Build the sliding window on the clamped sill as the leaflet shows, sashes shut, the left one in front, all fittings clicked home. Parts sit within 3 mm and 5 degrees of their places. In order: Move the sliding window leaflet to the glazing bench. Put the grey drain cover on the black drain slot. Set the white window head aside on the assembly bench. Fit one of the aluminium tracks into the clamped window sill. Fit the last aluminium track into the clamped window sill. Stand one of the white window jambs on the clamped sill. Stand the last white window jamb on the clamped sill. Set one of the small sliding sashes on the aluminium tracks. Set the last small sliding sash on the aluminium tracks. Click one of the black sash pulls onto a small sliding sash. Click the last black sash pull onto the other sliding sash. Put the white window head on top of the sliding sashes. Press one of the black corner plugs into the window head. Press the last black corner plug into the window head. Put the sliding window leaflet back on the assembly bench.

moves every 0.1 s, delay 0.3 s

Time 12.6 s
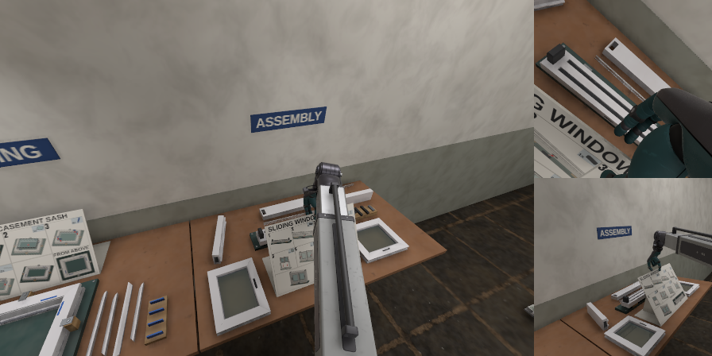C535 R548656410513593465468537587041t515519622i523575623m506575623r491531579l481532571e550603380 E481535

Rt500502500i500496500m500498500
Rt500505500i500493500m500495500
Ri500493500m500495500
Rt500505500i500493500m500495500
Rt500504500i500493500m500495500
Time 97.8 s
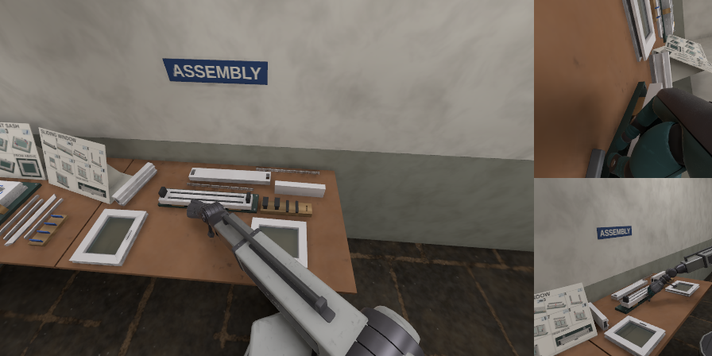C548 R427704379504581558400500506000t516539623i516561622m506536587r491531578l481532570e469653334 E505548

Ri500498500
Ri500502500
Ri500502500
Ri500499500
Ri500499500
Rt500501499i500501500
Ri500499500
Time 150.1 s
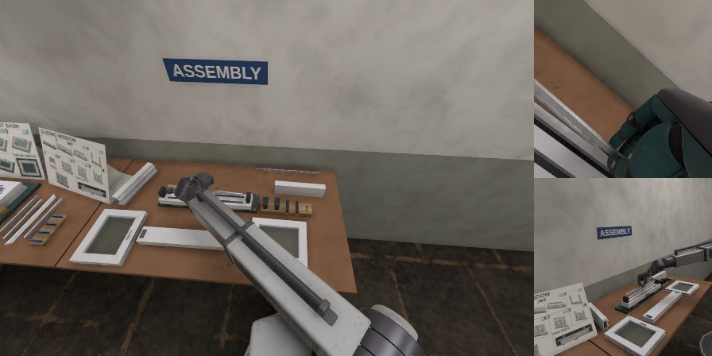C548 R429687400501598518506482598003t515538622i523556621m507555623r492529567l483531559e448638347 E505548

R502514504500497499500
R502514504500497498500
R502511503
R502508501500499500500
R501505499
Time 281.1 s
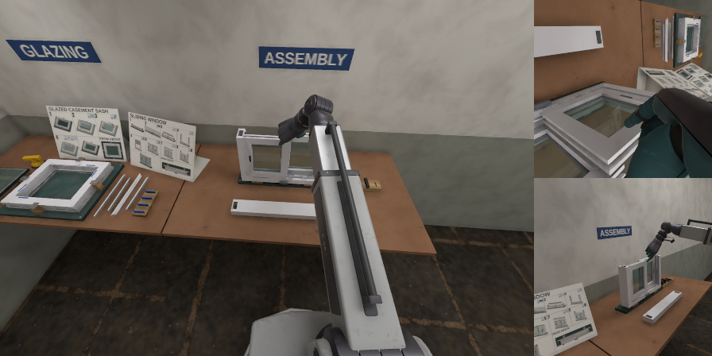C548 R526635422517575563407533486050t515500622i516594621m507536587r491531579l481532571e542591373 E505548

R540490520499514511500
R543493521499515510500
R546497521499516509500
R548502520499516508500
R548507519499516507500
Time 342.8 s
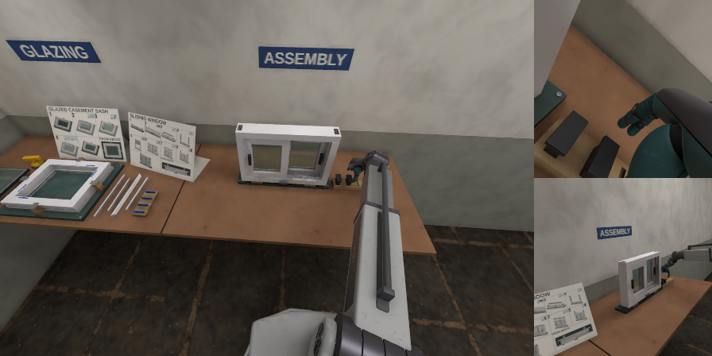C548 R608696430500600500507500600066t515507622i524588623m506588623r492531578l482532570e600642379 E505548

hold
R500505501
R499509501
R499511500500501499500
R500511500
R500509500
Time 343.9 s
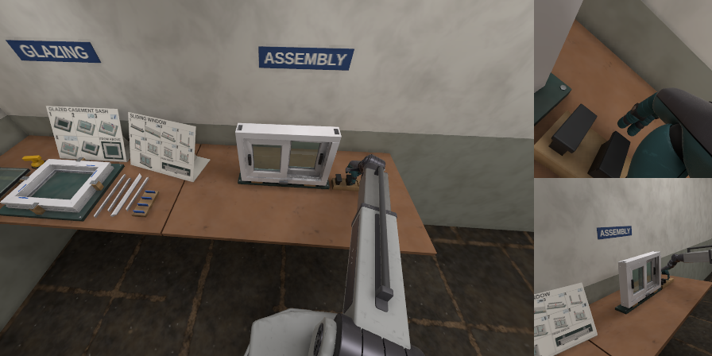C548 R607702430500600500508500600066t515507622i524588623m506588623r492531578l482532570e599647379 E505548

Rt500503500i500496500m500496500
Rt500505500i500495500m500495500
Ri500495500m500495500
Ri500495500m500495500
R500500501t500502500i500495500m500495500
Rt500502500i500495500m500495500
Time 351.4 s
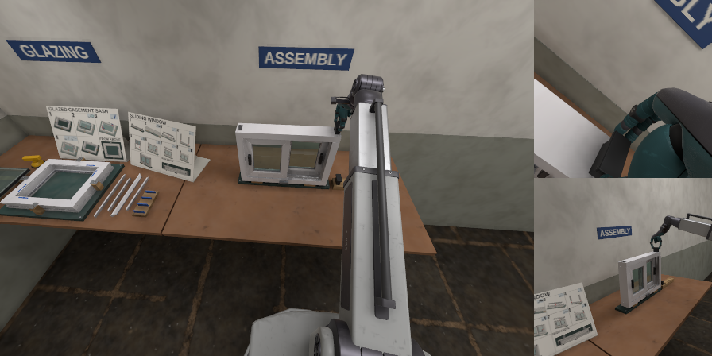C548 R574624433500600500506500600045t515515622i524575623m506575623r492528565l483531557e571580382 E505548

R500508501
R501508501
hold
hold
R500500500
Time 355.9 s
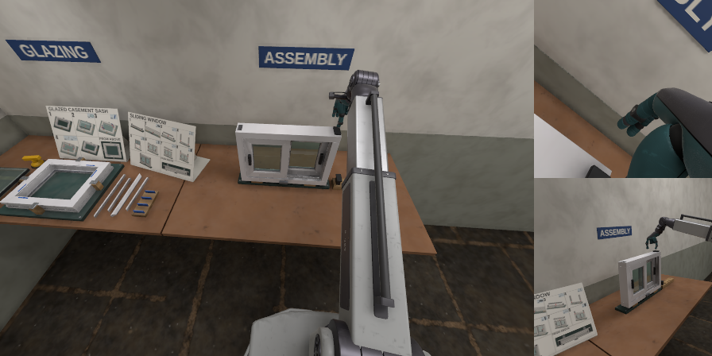C548 R574624443500600499506501600063t515508622i523587623m506587623r492532578l482532570e572581392 E505548

hold
hold
R506496500502500499500i500501500m500501500
R513493499504500498500
R524502498508499497500
R533514497512499496500
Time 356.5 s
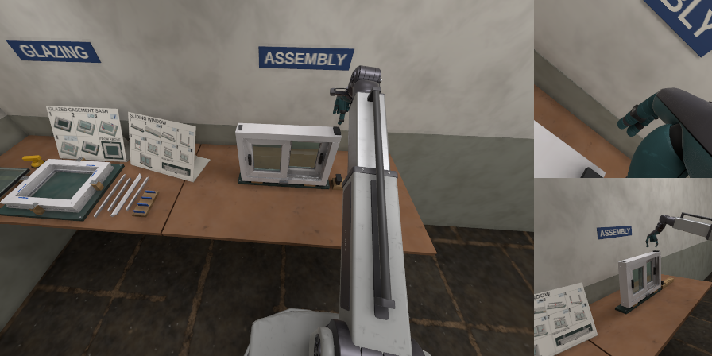C548 R574621443500600500506500600064t515508622i523587623m506587623r492532578l482532570e572578391 E505548

R535525497514500496500
R532532497514501496500
R523540500512501497500
R512545502509501499500
R504548502505501501500
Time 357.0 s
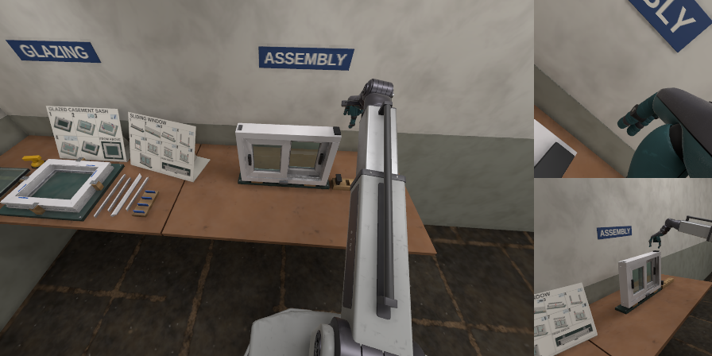C548 R588626442506598517505483598065t515508622i524588623m506588623r492532578l482532570e581587383 E505548

R499549500500500502500
R498549497496500502500
R499549494493500503500
R499548492491500503500
R500547490490500502500
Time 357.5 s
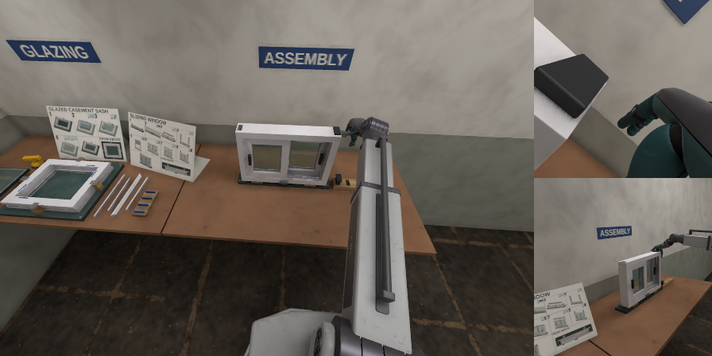C548 R594650443507595530506470595065t515508622i524588623m506588623r492532578l482532570e585612378 E505548

R500546487489500502500
R501545486489500502500
R501543487490500502500
R501538490492500502500
R501529493494500501500
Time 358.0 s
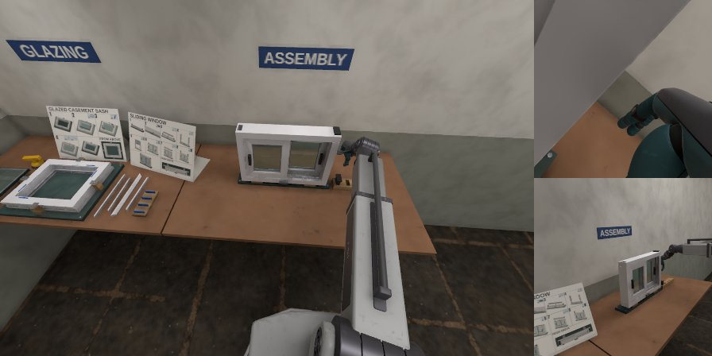C548 R593677437502599514507486599065t515508622i524588623m506588623r492532578l482532570e586629379 E505548

R501520497
R501510499
hold
hold
hold
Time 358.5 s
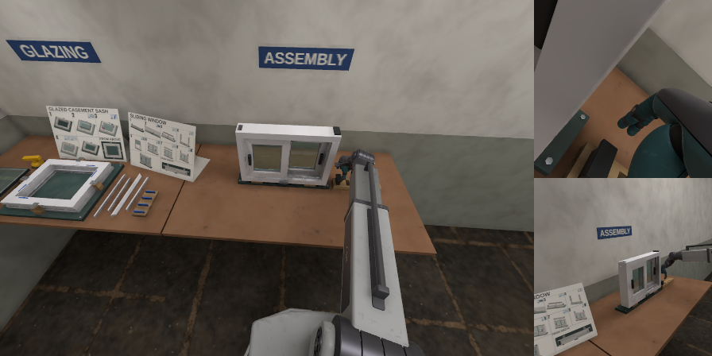C548 R594696431500600501507499600065t515508622i524588623m506588623r492532578l482532570e588642380 E505548

hold
R500505500
R500509500499500500500
R499511500
R499510500
R500508500
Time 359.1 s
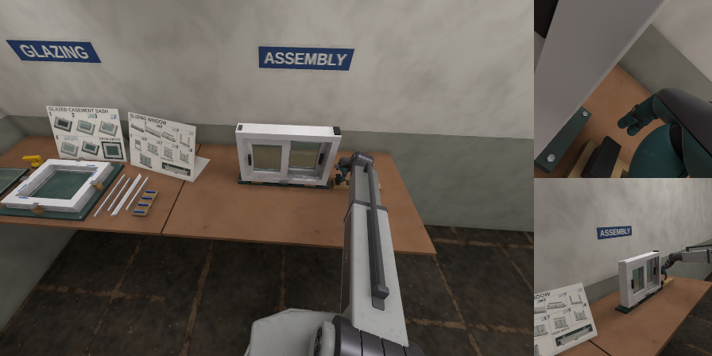C548 R594698431500600501507499600065t515508622i524588623m506588623r492532578l482532570e588643380 E505548

R501507501
hold
R500501500
hold
hold
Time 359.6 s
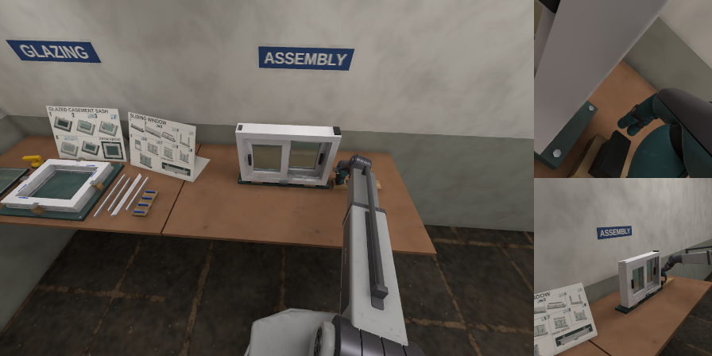C548 R594703431500600500507500600065t515508622i524588623m506588623r492532578l482532570e588647380 E505548

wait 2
Rt500504500m500497500
Rt500505500i500498500m500495500
Rm500495500
Ri500497500m500495500
Ri500496500m500495500
Rt500501500m500495500
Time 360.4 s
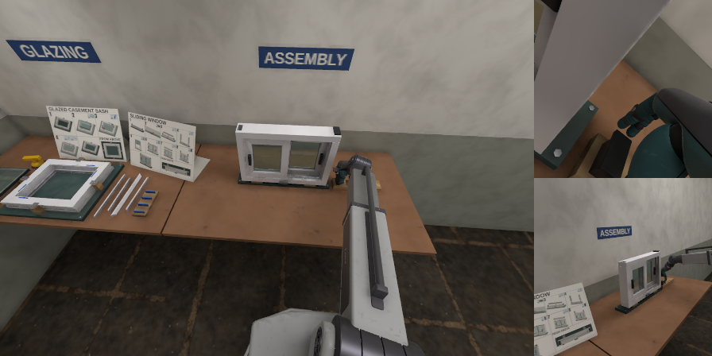C548 R593703431500600500507500600059t515511622i523587623m506584623r492532578l482532570e588647380 E505548

Rt500502500i500497500m500495500
Rt500503500i500497500m500495500
Rt500503500i500497500m500498500
Rt500499500i500497500m500500499
Ri500497500
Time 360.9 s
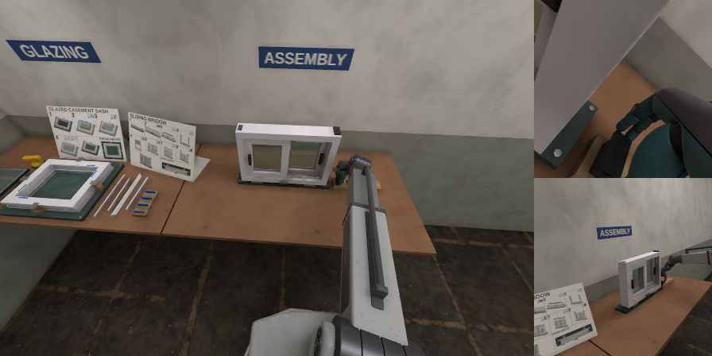C548 R593703431500600500507500600051t515514622i523582623m506578623r492532578l482532570e588647380 E505548

Ri500497500
Ri500496500
Ri500495500m500501501
Rt500502500i500499500
Rt501507499i500497500m500498500r500499499
Rt501512498i500495499m500495499r500499496l501499497
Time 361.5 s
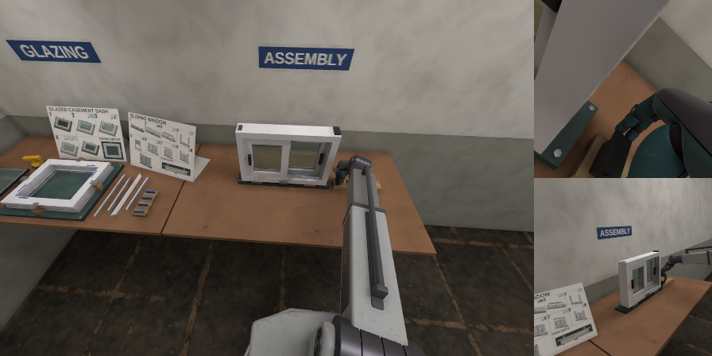C548 R593703431500600500507500600049t515513622i523577623m506578622r492532578l482532570e588647380 E505548

Rt501513498i499492499m500494499l502499496
Rr500499496
Rt501513498i499491499m500494499r500499496l502500496
Rr500499496l501499496
Rr500499496l501499496
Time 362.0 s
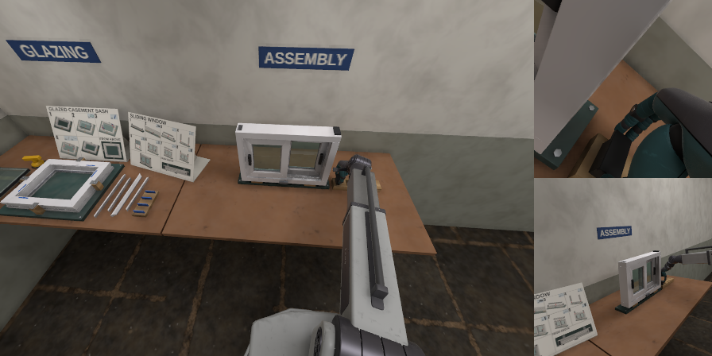C548 R593703431500600500507500600046t515515622i524576623m507577623r492531575l483531567e588647380 E505548

Rr500499496l501499496
Rr500499496
Rr500499496l500500498
Rr500499496l500501498
hold
Rr500500496l500501499
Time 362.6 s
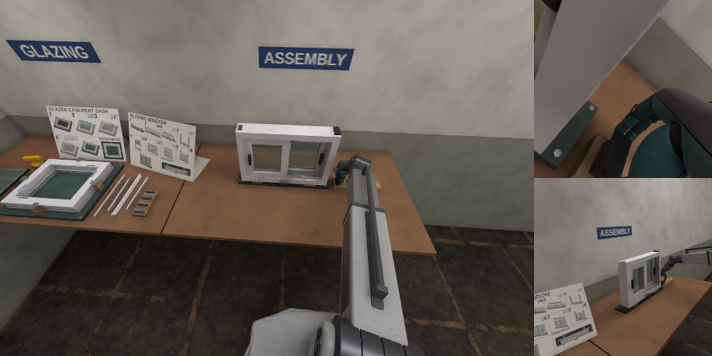C548 R593703431500600500507500600046t515515622i524576623m507576623r492529569l484530560e588647380 E505548

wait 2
R500494500
R500489500
R500487500
R500487500
R500486500
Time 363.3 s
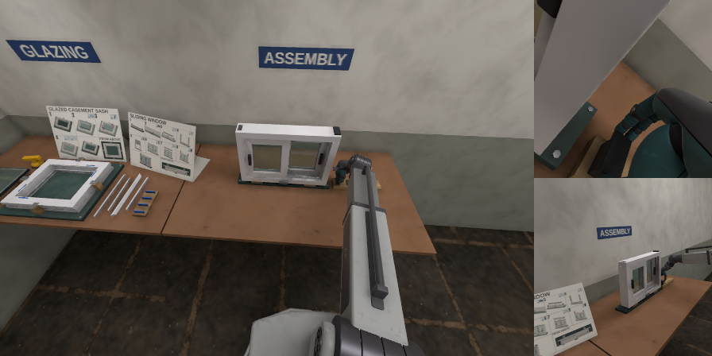C548 R593701431500600500507500600046t515515622i524576623m507576623r492528565l483531557e587646380 E505548

R501485501
R501479502
R501471503501500499500
R502462505502500498500
R503454508503500497500
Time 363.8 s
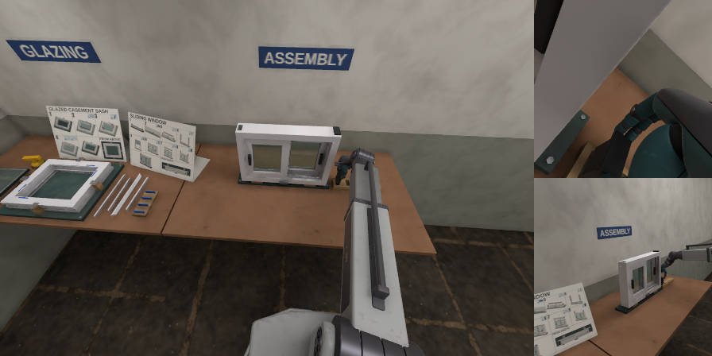C548 R593693431500600500507500600046t515515622i524576623m507576623r492528565l483531557e587640380 E505548

R503451511505500496500
R502450513506500496500
R501450514506499495500
R499451515506499494500
R497452515506500494500
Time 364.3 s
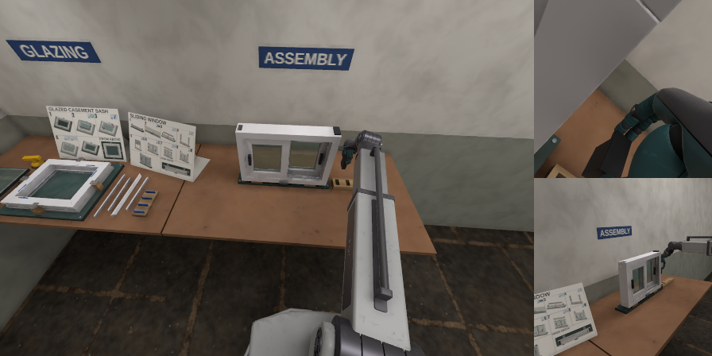C548 R595669435506600506507493600046t515515622i524576623m507576623r492528565l483531557e586623380 E505548

R495453515506500495500
R490453516507499495500
R485454516506499494500
R478456514505499495500
R471460513504499496500
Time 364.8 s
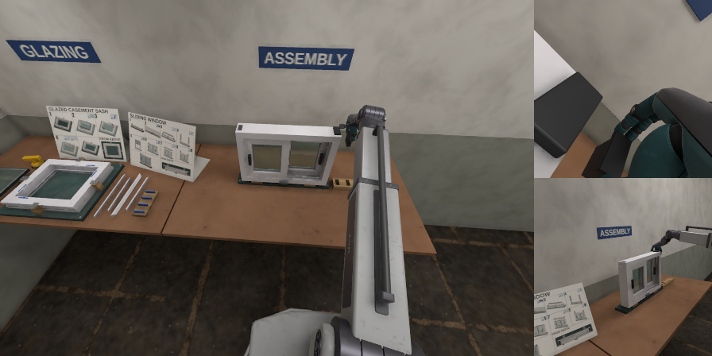C548 R593642444516597518505481598046t515515622i524576623m507576623r492528565l483531557e582602383 E505548

R465466512503499497500
R460471510502499497500
R455477507
R452483505499500500500
R451487503498500501500
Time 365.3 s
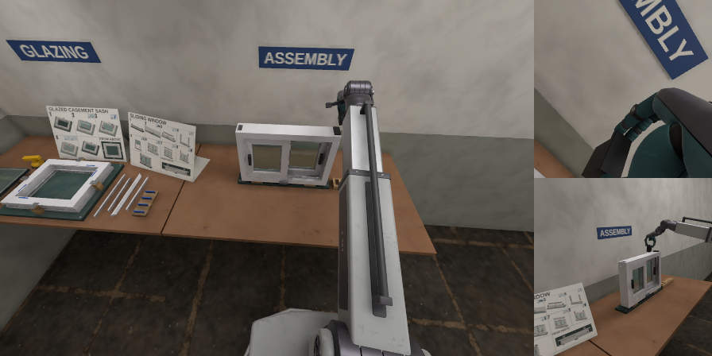C548 R578619451523594525501474596046t515515622i524576623m507576623r492528565l483531557e568586387 E505548

R450490502497500501500
R450492500497500502500
R450494498497500503500
R450496497497500503500
R450497496496500503500
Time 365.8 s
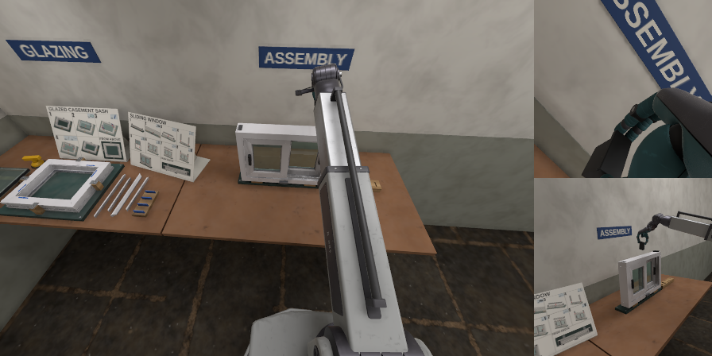C548 R550611453523595523501477597046t515515622i524576623m507576623r492528565l483531557e545577390 E505548

R451497495496501504500
R451497495496501505500
R451497494496500505500
R451497493496500505500
R451498492496500506500
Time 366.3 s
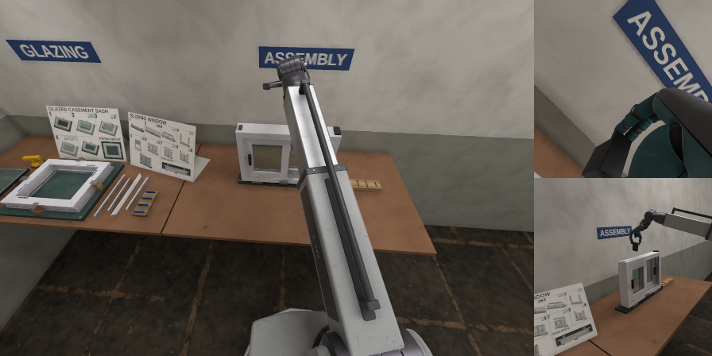C548 R522609450518597516503483598046t515515622i524576623m507576623r492528565l483531557e522572391 E505548

R451499491495500506500
R451500490495500506500
R453501490495500506500
R456504489495500506500
R461508490495500505500
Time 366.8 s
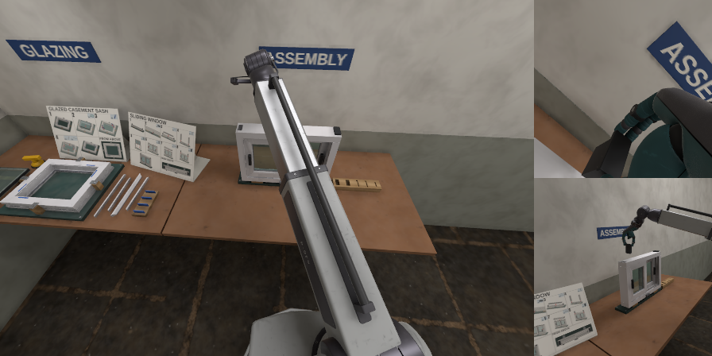C548 R493609445508599508505492600046t515515622i524576623m507576623r492528565l483531557e501569391 E505548

R474511493496500503500
R486511497498500502500
R495507499
hold
hold
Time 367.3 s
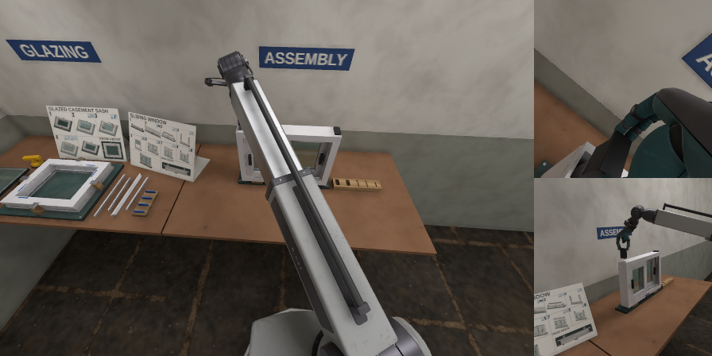C548 R473613440501600500506500600046t515515622i524576623m507576623r492528565l483531557e485569390 E505548

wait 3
R502499501
R503499501
hold
hold
R501500500
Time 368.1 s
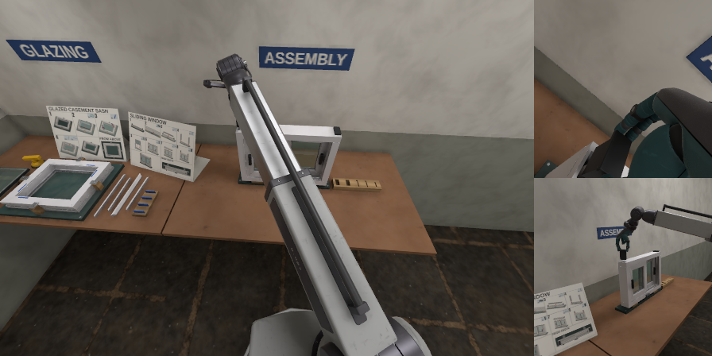C548 R472614440500600500506500600046t515515622i524576623m507576623r492528565l483531557e484571390 E505548

hold
R501503501
R501506501
R502507501
R502506501
R501506501
R501506500
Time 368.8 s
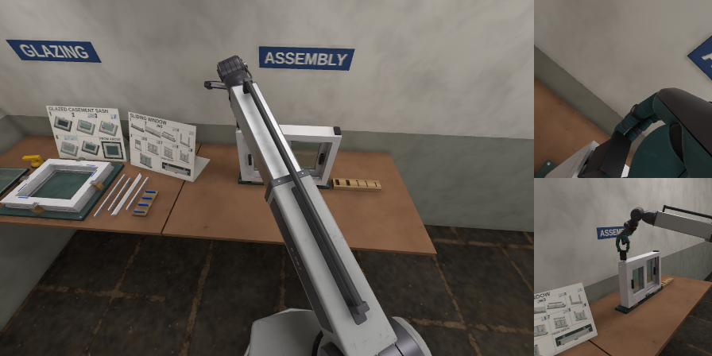C548 R472615440500600500506500600046t515515622i524576623m507576623r492528565l483531557e484572390 E505548

R501505500
R501505500
hold
hold
hold
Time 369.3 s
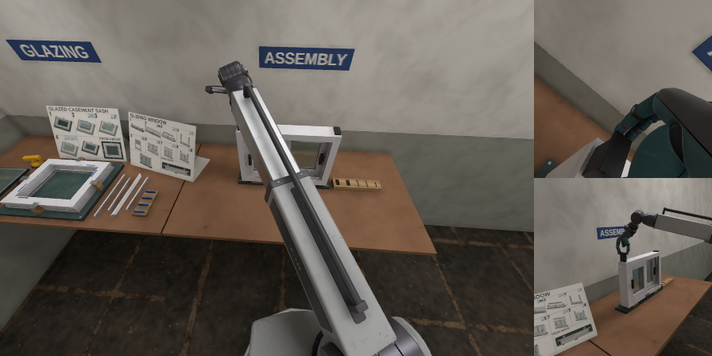C548 R472619440500600500506500600046t515515622i524576623m507576623r492528565l483531557e484575390 E505548

R501505501
R501509502
R501510502
R501508502
R501507501
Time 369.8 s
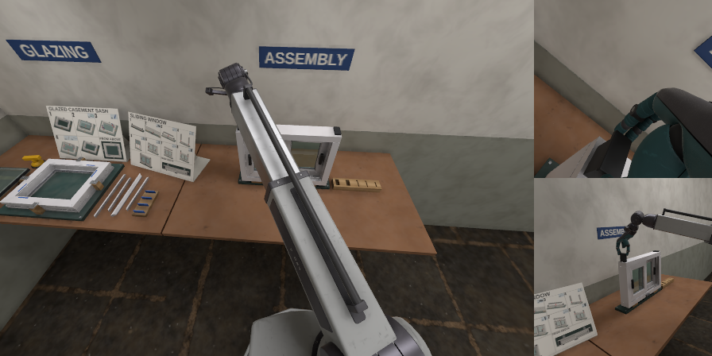C548 R472621440500600500506500600046t515515622i524576623m507576623r492528565l483531557e484577390 E505548

R501507501
R501507501
R501507500
R501508500
R501508501
